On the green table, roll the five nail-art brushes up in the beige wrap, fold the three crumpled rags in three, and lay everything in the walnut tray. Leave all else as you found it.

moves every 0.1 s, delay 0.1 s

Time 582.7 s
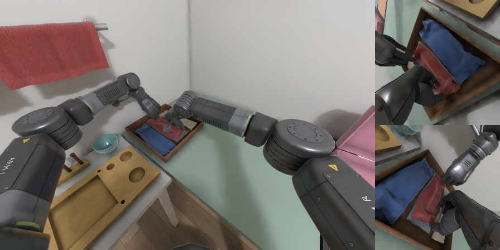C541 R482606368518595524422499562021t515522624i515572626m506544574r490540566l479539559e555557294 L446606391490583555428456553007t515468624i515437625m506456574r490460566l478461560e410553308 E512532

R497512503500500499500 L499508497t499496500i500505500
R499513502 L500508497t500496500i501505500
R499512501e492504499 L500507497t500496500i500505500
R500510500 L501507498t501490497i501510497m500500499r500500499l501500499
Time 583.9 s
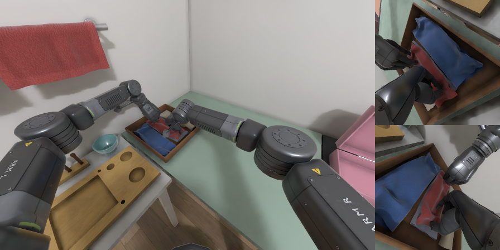C541 R481614370519595523422500562020t515522624i515572626m506544574r490540566l479539559e551560294 L446612391490582556428455553000t515460624i517446625m506457572r490460564l479461558e409556308 E512532

R502499498t500487500i500512500 L499498499500500501500r500500502l500500502
R503499497t500485499i500514499 L499499500
R504499496t501488499i500512499 L499500501
R503499496t500497500 L498500501501500501500
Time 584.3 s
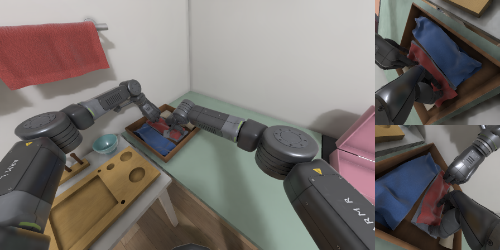C541 R482614369519595524422500562041t515508624i515585625m506544574r490540566l479539559e553560294 L445612391489582556429454553000t515462625i516444626m506456574r490460566l478461560e410556308 E512532

R503499496t500502501 L497499501
R503498497t500504501i500501500 L497499501501500501500
R503498497i500499500 L497499502501500501500
R503498497i500497501 L497499502
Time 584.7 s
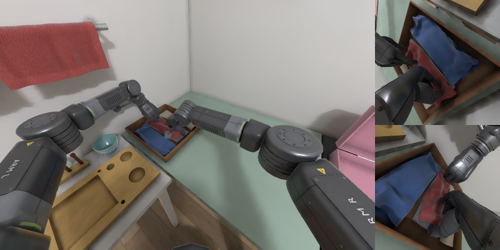C541 R483614369519595524422500562040t515510625i515588625m506544574r490540566l479539559e554560294 L444613392488581557429453553000t515462625i516444626m506456574r490460566l478461560e410556308 E512532

R503499497i500495501 L496499502501500501500
L497499501
R501499498i500496500 L498499501
L499498500
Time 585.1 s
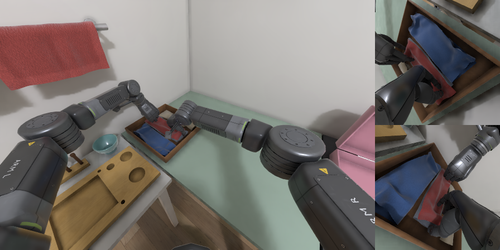C541 R483614368519595524422500562038t515511625i515584626m506544574r490540566l479539559e555560294 L442613393487581557430452552000t515462625i516444626m506456574r490460566l478461560e410556308 E512532

hold
Ri500498500 L500498499
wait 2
R501494499501500501500 L501499498
R500489499502500503500 L501500498
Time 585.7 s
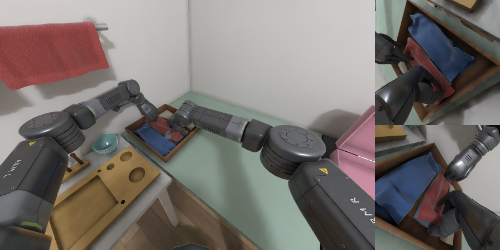C541 R483614368519595524422500562037t515511625i515582625m506544574r490540566l479539559e555560294 L442613394487581557430452552000t515462625i516444626m506456574r490460566l478461560e411556308 E512532

R498484502503500504500
R496483505503500504500i500501500
R492484508503500503500
R490487509503500503500
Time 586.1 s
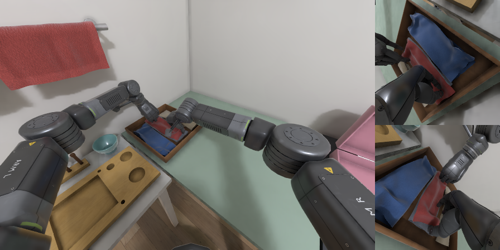C541 R482609370514595527422494562036t515511625i515581625m506544574r490540566l479539559e555559294 L442613394487581557430452552000t515462625i516444626m506456574r490460566l478461560e411556308 E512532

R490492509503500503500
R491498508503500504500
R495504505 Li500500499
R497508502 Li499500499
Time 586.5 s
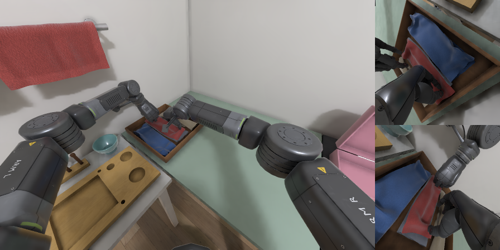C541 R478607374510595530422489562037t515511625i515582625m506544574r490540566l479539559e551560294 L442613394487581557430452552000t515462625i516444626m506456574r490460566l478461560e411556308 E512532

R501509499
R503511496
R506509495 Li500499501
R507507494
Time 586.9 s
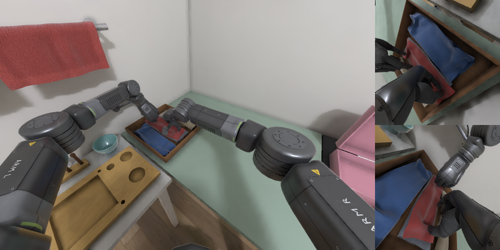C541 R478610374510595530422488562037t515511625i515582625m506544574r490540566l479539559e552562294 L442613393487581557430452552000t515462625i516445625m506456574r490460566l478461560e411556308 E512532

R507505493
R507503493
R508502493e509498500
R508501493
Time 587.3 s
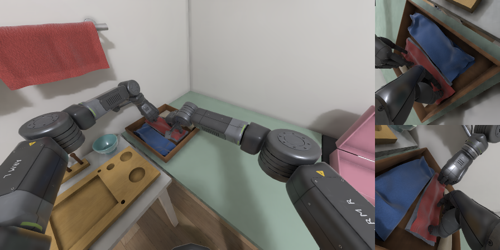C541 R480613372510595531422488562036t515512625i515582625m506544574r490540566l479539559e555563293 L442613394487581557430452552000t515462625i516444626m506456574r490460566l478461560e411556308 E512532

R508500494
R507500495t501496500
R505500496
Rt501495500 Li500501499
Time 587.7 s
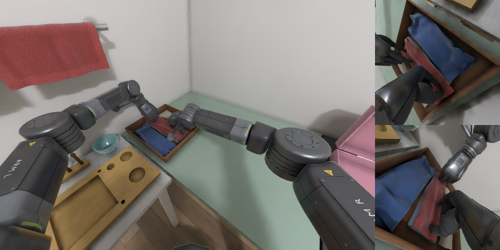C541 R482613370510595531422488562033t514514624i515582625m506544574r490540566l479539559e559562294 L442613394487581557430452552000t515462625i516444626m506456574r490460566l478461560e411556308 E512532

Rt501494500
Rt502493500
hold
Rt502494500
R501499499t502494500 L500497499
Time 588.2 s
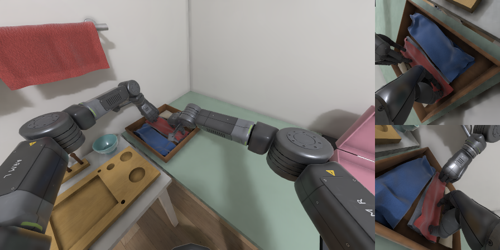C541 R483613370510595531422488562036t514512624i515582625m506544574r490540566l479539559e560562293 L442613394487581557430452552000t515462625i516444625m506456574r490460566l478461560e411556308 E512532

R501496500 L500495499
R501491500t502495500 L501491499
R501485499 L502487498i500500501
R502479496t501500500 L503484497
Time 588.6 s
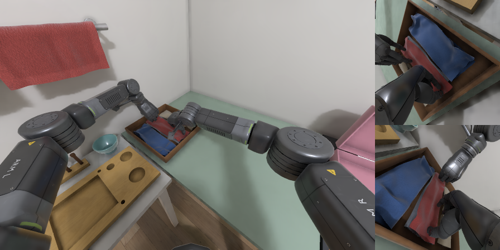C541 R483611370510595530422488562041t516507624i515582625m506544574r490540566l479539559e560561293 L442611394487581557430452552000t515462625i516444625m506456574r490460566l478461560e411555308 E512532

R505474494t499503500 L503483496
R510472491t498504500 L505483495
R516472488 L508484493e499491499
R520475484 L511487491
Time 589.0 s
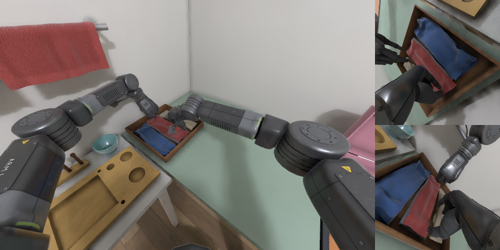C541 R486601367510595531422488562038t515510624i515582625m506544574r490540566l479539559e566556293 L444605392487581558430452552000t515462625i516444626m506456574r490460566l478461560e410552308 E512532

R523479481t500501500 L512491490
R519486483 L509494492
R511492490e512493497 L505497495
hold
